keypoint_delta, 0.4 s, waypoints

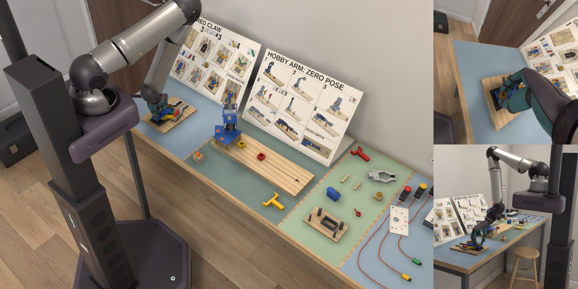R -283 1193 1343, -2 100 1, -2 -1 100, 14, tips 14 31 124, 24 61 125, 6 60 125, -10 43 56, -22 42 51. Base. Camera 1248, -2 72 70, 100 3 0

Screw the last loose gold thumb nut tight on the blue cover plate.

R499501500487500522523501475t504513496i499496498m500496498r500500500l500500500 B500500500
